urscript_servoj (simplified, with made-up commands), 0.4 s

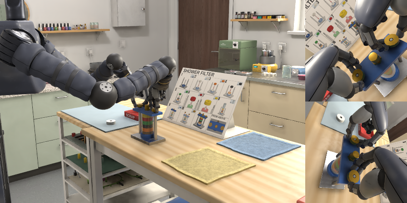R joints 58 18 -48 71 82 -86 -58, 577 -49 1002, 0 0 -100, -11 99 0, 23, tips 14 29 124, 24 67 125, 6 66 124, -10 41 60, -21 40 54. L joints 43 15 -51 109 11 -106 62, 527 50 1001, 0 -1 -100, -98 -19 1, 23, tips 13 -28 124, 24 -66 125, 6 -65 124, -10 -40 60, -21 -40 54. Torso joints 784. Base. Camera 290 -1450 1370, 19 96 -23, 98 -20 -2
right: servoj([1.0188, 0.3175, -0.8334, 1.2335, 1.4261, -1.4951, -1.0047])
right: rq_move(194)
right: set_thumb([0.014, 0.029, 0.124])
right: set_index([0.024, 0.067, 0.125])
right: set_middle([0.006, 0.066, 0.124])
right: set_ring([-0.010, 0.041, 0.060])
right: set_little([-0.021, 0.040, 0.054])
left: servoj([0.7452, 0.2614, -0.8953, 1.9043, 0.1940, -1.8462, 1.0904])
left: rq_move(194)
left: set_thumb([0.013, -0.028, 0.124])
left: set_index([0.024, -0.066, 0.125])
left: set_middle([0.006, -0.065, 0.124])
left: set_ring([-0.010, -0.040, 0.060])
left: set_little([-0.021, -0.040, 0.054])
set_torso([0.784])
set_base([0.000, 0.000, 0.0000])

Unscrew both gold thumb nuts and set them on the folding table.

right: servoj([1.0561, 0.2806, -0.8470, 1.1415, 1.4709, -1.5623, -1.1583])
right: rq_move(181)
right: set_thumb([0.014, 0.027, 0.124])
right: set_index([0.024, 0.070, 0.125])
right: set_middle([0.006, 0.069, 0.124])
right: set_ring([-0.010, 0.041, 0.061])
right: set_little([-0.021, 0.040, 0.055])
left: servoj([0.7562, 0.2120, -0.9099, 1.8633, 0.1247, -1.9347, 1.1953])
left: rq_move(187)
left: set_thumb([0.014, -0.026, 0.124])
left: set_index([0.024, -0.067, 0.125])
left: set_middle([0.006, -0.066, 0.124])
left: set_ring([-0.010, -0.040, 0.061])
set_base([0.000, 0.000, -0.0002])
